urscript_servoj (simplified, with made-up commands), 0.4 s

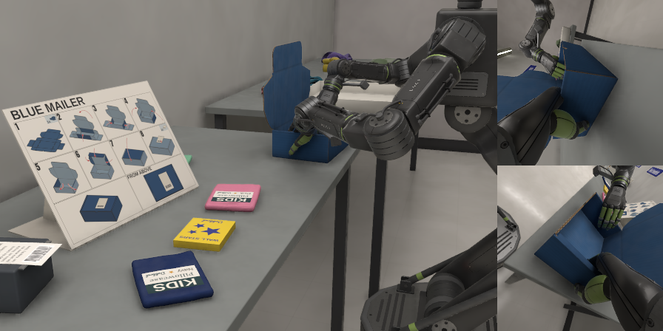R joints 43 47 -52 109 73 -66 -40, 442 -148 25, 18 -9 -98, 12 99 -7, 7, tips 15 45 122, 21 66 124, 5 67 124, -13 66 121, -27 69 109. L joints 32 51 -49 109 84 -40 -79, 470 118 31, 59 -22 -78, 18 97 -14, 5, tips 18 -37 125, 22 -56 122, 4 -57 122, -13 -65 121, -27 -67 109. Torso joints 374. Base. Camera 54 1624 466, 33 -90 -30, -94 -34 -1
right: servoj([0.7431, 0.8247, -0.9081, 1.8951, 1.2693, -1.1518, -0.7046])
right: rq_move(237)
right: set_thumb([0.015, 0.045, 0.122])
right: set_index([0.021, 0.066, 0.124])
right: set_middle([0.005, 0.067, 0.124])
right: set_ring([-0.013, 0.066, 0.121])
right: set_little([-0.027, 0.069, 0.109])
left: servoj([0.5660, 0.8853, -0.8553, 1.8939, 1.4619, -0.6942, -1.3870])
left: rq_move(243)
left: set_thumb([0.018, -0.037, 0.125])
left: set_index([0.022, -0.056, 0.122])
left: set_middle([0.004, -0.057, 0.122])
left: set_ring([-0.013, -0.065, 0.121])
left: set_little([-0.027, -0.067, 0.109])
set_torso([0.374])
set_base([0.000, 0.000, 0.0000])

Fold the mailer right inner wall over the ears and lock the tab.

right: servoj([0.7354, 0.8410, -0.9010, 1.8997, 1.2833, -1.1438, -0.7174])
right: rq_move(253)
right: set_thumb([0.018, 0.064, 0.113])
right: set_index([0.021, 0.059, 0.122])
right: set_middle([0.005, 0.059, 0.121])
right: set_ring([-0.012, 0.062, 0.120])
right: set_little([-0.027, 0.068, 0.109])
left: servoj([0.5476, 0.8889, -0.8548, 1.8892, 1.4641, -0.6718, -1.4202])
left: rq_move(255)
left: set_thumb([0.016, -0.059, 0.116])
left: set_index([0.021, -0.047, 0.118])
left: set_middle([0.005, -0.046, 0.116])
left: set_ring([-0.013, -0.065, 0.122])
set_base([0.000, 0.000, 0.0002])
